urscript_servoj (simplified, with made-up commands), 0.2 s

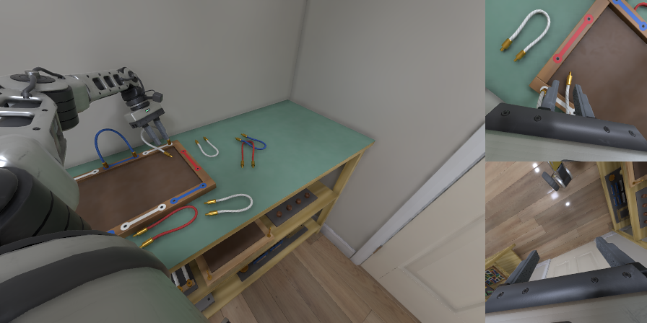R joints -2 134 6 132 -53 64 -109, 300 -291 1054, 0 0 -100, 56 83 0, 110. L joints 91 74 -108 40 -57 89 -118, 384 608 924, 6 -36 -93, -99 -16 0, 29. Torso joints 418. Base. Head 35 41. Camera 108 49 1299, 61 44 -66, 58 -81 0
right: servoj([-0.0398, 2.3468, 0.0991, 2.3051, -0.9225, 1.1088, -1.9080])
right: rq_move(0)
left: servoj([1.5901, 1.2864, -1.8908, 0.6907, -0.9987, 1.5541, -2.0619])
left: rq_move(189)
set_torso([0.418])
set_base([0.000, 0.000, 0.0000])
set_head([0.6191, 0.7219])

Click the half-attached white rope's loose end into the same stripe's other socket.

left: servoj([1.5108, 1.2900, -1.8846, 0.7028, -0.9378, 1.5109, -2.0838])
set_base([0.000, 0.000, 0.0004])
